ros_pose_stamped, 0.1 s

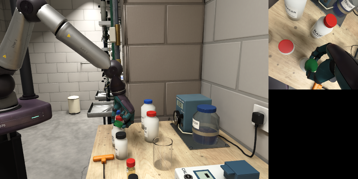R 422 323 108, -33 -28 -90, 63 65 -43, 33, tips 16 23 124, 24 71 126, 6 71 125, -10 43 56, -22 42 51. Camera 956 -213 406, -62 76 -20, 77 63 -2
pose: {position: {x: 0.4223, y: 0.3229, z: 0.1082}, orientation: {x: -0.370, y: -0.902, z: 0.197, w: 0.101}}
gripper: {position: 0.0330}
thumb: {thumb_x: 0.0155, thumb_y: 0.0234, thumb_z: 0.1240}
index: {index_x: 0.0241, index_y: 0.0713, index_z: 0.1257}
middle: {middle_x: 0.0061, middle_y: 0.0714, middle_z: 0.1254}
ring: {ring_x: -0.0101, ring_y: 0.0433, ring_z: 0.0557}
little: {little_x: -0.0218, little_y: 0.0416, little_z: 0.0513}

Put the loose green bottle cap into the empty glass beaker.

pose: {position: {x: 0.4238, y: 0.3242, z: 0.1143}, orientation: {x: -0.371, y: -0.902, z: 0.198, w: 0.102}}
gripper: {position: 0.0181}
thumb: {thumb_x: 0.0161, thumb_y: 0.0340, thumb_z: 0.1218}
index: {index_x: 0.0231, index_y: 0.0664, index_z: 0.1248}
middle: {middle_x: 0.0060, middle_y: 0.0657, middle_z: 0.1241}
ring: {ring_x: -0.0104, ring_y: 0.0428, ring_z: 0.0557}
little: {little_x: -0.0212, little_y: 0.0410, little_z: 0.0518}
